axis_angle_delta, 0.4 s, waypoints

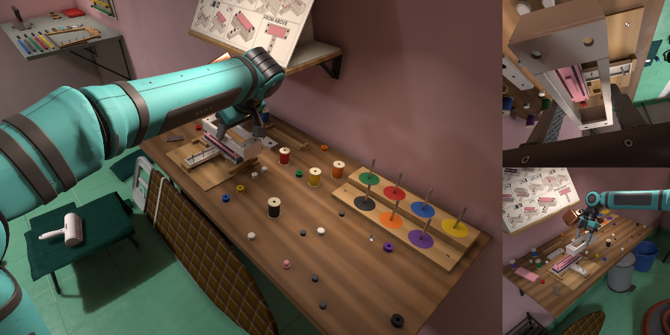R 643 242 132, 1 52 -85, -100 3 1, 57. Camera 214 -334 588, 51 59 -63, 74 -67 -3

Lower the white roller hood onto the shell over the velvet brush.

position: 1.3 6.8 -1.2; rotation: 0.66 -0.15 -0.74 1.3; gripper: 4.7
